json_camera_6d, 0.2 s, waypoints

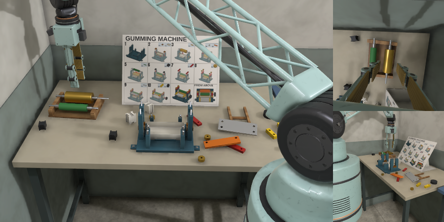R -374 -138 1450, 1 85 53, 11 -53 84, 64. Base. Camera 1627, 1 -84 -55
{"arm": {"position": [-0.374, -0.138, 1.450], "rotation": [-0.993, -0.049, 0.105, 0.114, -0.530, 0.840], "gripper": 0.064}, "base": [0.000, 0.000, 0.000]}

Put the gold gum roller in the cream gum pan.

{"arm": {"position": [-0.376, -0.127, 1.460], "rotation": [-0.993, -0.068, 0.092, 0.114, -0.541, 0.833], "gripper": 0.061}, "base": [0.000, 0.000, 0.000]}
